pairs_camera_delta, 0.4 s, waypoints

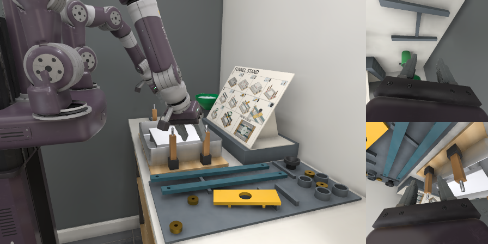R 33 43 739, 33 71 62, -89 3 45, 50. L -125 -137 1327, 34 64 69, -40 -56 72, 50. Base. Camera 406, -1 -96 -30

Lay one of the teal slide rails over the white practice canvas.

R: position x=+23 y=+14 z=+0 rotation rx=-8.0 ry=+17.6 rz=+8.9 | L: position x=+1 y=+0 z=+1 | base forward=+0 left=+0 turn_left=+0.0
